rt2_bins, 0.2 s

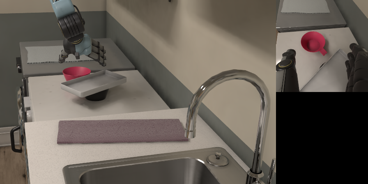R 745 99 157, 25 68 -69, 96 -26 10, 152, tips 0 -93 176, 30 90 178, 0 91 178, -30 90 178. Camera 467 -1684 730, 27 89 -38, 96 -28 3

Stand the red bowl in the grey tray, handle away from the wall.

0 125 153 114 129 130 162 1 128 128 128 128 128 128 128 128 128 128 128 128
